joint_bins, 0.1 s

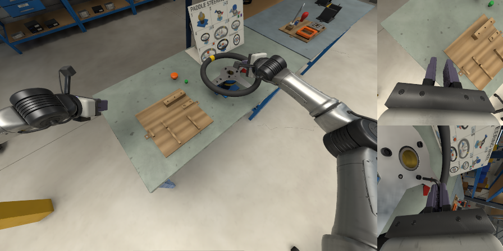R joints 79 41 -81 73 -131 35 -53, 780 -287 153, 86 16 -49, 48 11 87, 4. L joints 100 74 -97 126 -115 60 46, 507 329 183, 63 -14 -76, -21 -98 0, 19. Torso joints 296. Base. Head 0 63. Camera 223 0 567, 45 0 -89, 0 -100 0

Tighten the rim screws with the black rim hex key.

128 128 128 128 129 128 127 0 128 128 128 128 128 128 128 50 128 128 128 128 128 128
